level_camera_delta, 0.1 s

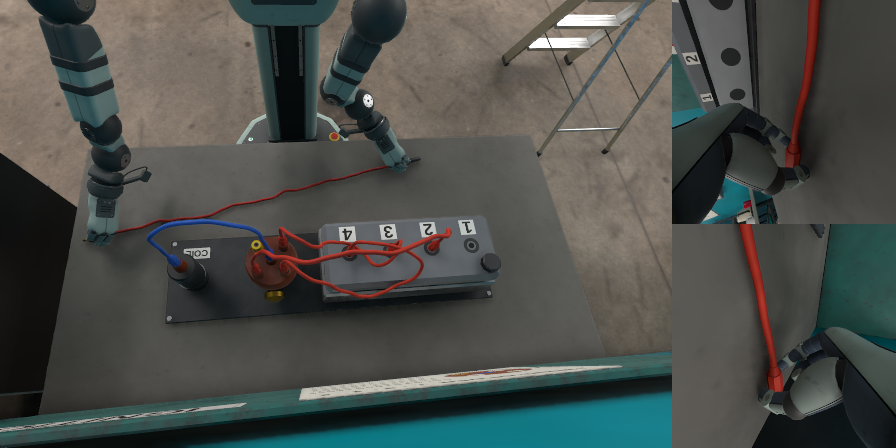R -481 818 287, -60 77 -21, 31 -2 -95, 14, tips 12 20 104, 13 58 105, 6 36 62, -9 34 55. L 233 818 513, 62 76 19, -29 1 96, 14, tips 12 -20 104, 13 -58 105, 5 -36 62, -9 -33 55. Base. Camera 829, 7 92 37, 100 -7 0

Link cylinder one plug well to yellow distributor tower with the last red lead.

R500501500500500500499t501500501i499501500m499501500r500500501 L500501500500500500500t501500500i500500500m500500500r500500500 B500500500
